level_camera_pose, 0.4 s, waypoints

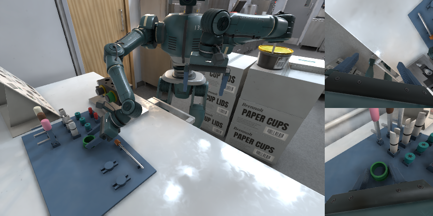R -271 468 461, -79 57 -20, -25 -1 97, 56. L 145 264 505, 0 100 0, -98 0 21, 110. Base. Camera 498, 1 56 83, 100 -2 0
R432617365421557480475499597056 L536566376500600500402500521110 B500500500

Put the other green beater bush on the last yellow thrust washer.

R432617365421557480475499597016
